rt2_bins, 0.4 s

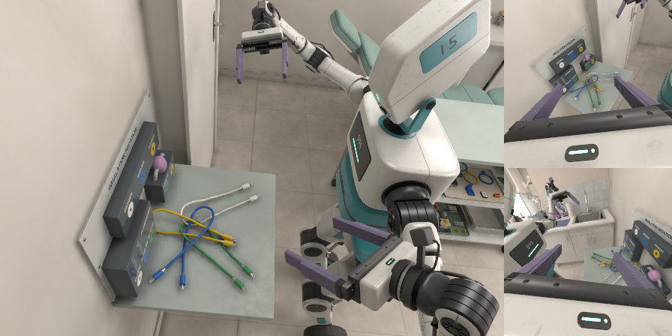R 443 -182 438, -6 94 -33, 95 -4 -30, 128. L 310 369 443, 62 -61 -49, -73 -68 -8, 128. Base. Camera 467 708 996, -3 -67 -74, -99 -7 10

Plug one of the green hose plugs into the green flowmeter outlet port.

0 128 128 128 128 128 128 0 128 128 127 128 128 128 0 184 131 153
